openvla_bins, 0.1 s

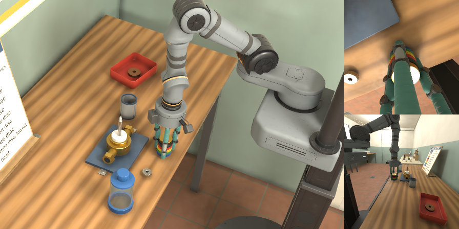R -26 114 1936, -12 74 66, 9 -66 75, 46. Camera 1394, 12 -74 -67

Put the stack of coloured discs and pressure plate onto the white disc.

128 127 128 128 128 128 81
